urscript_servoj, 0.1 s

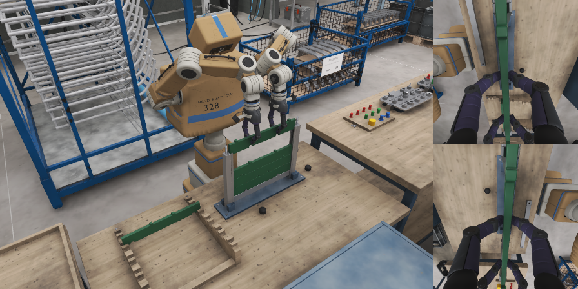R joints 138 -7 -122 74 -67 54 -11, 410 -68 1061, 0 0 -100, -100 0 0, 6, tips 0 -10 145, 0 13 146. L joints 137 -7 -120 73 -69 53 -12, 411 63 1061, 1 0 -100, 100 0 1, 6, tips 0 10 146, 0 -12 146. Torso joints 454. Base. Camera 1246 -717 1779, -71 41 -57, 53 84 -5
servoj([2.4124, -0.1278, -2.1355, 1.2947, -1.1614, 0.9410, -0.1851]) # right
rq_move(243) # right
set_thumb([0.000, -0.010, 0.145]) # right
set_index([0.000, 0.013, 0.146]) # right
servoj([2.3929, -0.1259, -2.1012, 1.2773, -1.2000, 0.9175, -0.2079]) # left
rq_move(243) # left
set_thumb([0.000, 0.010, 0.146]) # left
set_index([0.000, -0.012, 0.146]) # left
set_torso([0.454])
set_base([0.000, 0.000, 0.0000])

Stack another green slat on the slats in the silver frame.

servoj([2.3984, -0.1091, -2.1205, 1.3223, -1.1569, 0.9102, -0.1691]) # right
rq_move(255) # right
set_thumb([0.000, 0.006, 0.137]) # right
set_index([0.000, -0.011, 0.134]) # right
servoj([2.3822, -0.1302, -2.0957, 1.2821, -1.1980, 0.9036, -0.1972]) # left
rq_move(255) # left
set_thumb([0.000, -0.007, 0.137]) # left
set_index([0.000, 0.013, 0.134]) # left
set_base([0.000, 0.000, -0.0003])
